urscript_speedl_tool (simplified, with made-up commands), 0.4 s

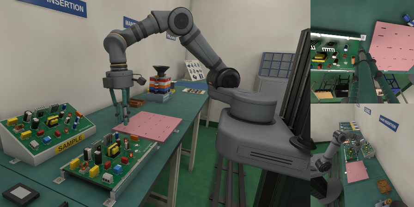R -112 272 658, 10 99 -3, -45 7 89, 21. Base. Camera 353, 1 28 96, 100 -5 0

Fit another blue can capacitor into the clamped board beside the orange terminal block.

speedl(in_tool([-0.028, 0.216, -0.011, -0.04, 0.11, 1.45]), a=5)
rq_move(213)
set_base([0.000, 0.000, 0.000])
